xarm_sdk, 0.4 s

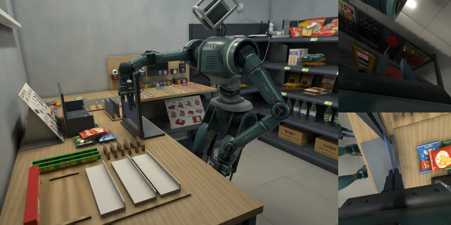R 560 -29 940, 0 17 -99, 100 2 0, 2. L 235 244 552, 45 -12 -89, -22 95 -24, 34. Base. Camera 897 1170 1274, -40 -87 -28, -90 43 -4
right.set_servo_cartesian([560.2, -28.8, 940.3, 179.8, -9.9, 91.4])
right.set_gripper_position(19)
left.set_servo_cartesian([235.0, 243.7, 551.7, -165.1, 23.6, -160.9])
left.set_gripper_position(266)
base.move(0.0, 0.0, 0.0)

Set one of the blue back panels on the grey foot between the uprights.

right.set_servo_cartesian([561.0, -29.3, 918.3, 179.7, -9.8, 91.4])
right.set_gripper_position(0)
left.set_servo_cartesian([235.2, 243.5, 551.8, -165.0, 23.6, -160.9])
base.move(0.1, 0.0, 0.0)
